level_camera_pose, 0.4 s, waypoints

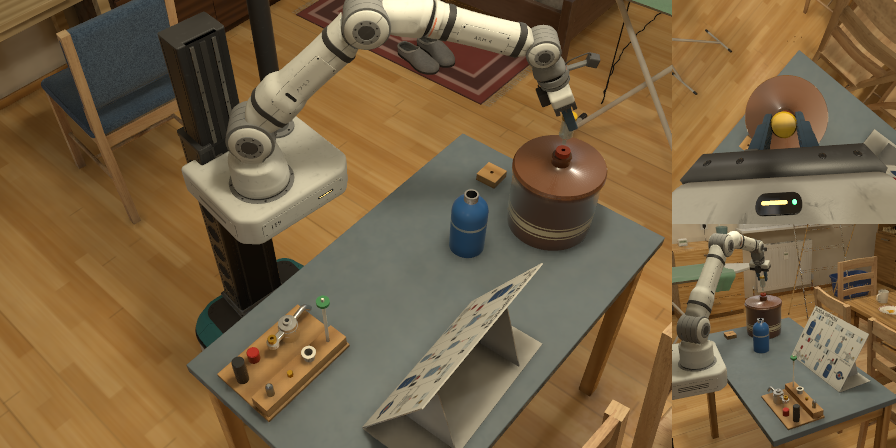R 463 1119 1307, 41 91 1, 3 0 -100, 32. Base. Camera 1467, -5 74 67, 100 6 0
R616780577541591501503500400032 B500500500

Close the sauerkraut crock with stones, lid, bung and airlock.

R616785577541591501503500400000
